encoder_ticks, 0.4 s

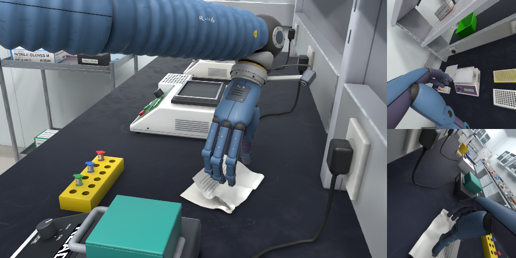R joints 97 69 -105 77 81 -114 159, 632 -764 51, 1 1 -100, -90 -44 -1, 72, tips 15 -2 143, 23 84 142, 6 85 142, -11 85 138. L joints 84 5 -47 79 35 -107 47, 842 -83 373, 0 0 -100, -100 0 0, 116, tips 15 27 139, 23 -111 142, 6 -111 142, -10 -112 137. Torso joints 358. Camera 239 -1185 373, 52 75 -40, 83 -56 2
3149,2838,855,2922,2975,748,3857,72,15,-2,143,23,84,142,6,85,142,-11,85,138,3006,2101,1517,2945,2450,830,2583,116,15,27,139,23,-111,142,6,-111,142,-10,-112,137,358

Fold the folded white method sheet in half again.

3186,2860,839,2992,2992,730,3894,71,15,-2,143,23,84,142,6,85,142,-11,85,138,3010,2100,1518,2943,2450,829,2582,116,15,27,139,23,-111,142,6,-111,142,-10,-112,137,356
